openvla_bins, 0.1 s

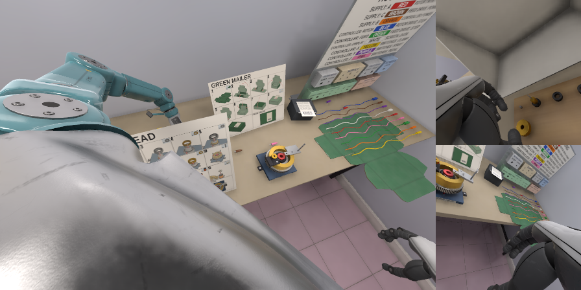R 451 283 385, 0 52 85, 48 -74 46, 57, tips 15 10 124, 24 82 125, 7 83 125. L -185 -30 753, 0 52 85, -65 -65 40, 21, tips 16 -22 107, 17 -72 108, 6 -44 74. Base. Head 39 58. Camera 675, 0 -53 -85

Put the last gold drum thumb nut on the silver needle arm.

128 128 128 128 128 128 151 128 128 128 128 128 128 128 128 128 128 131 133 128 128 128 56 128 128 128 128 128 128 128 128 128 128 128 128 128 128
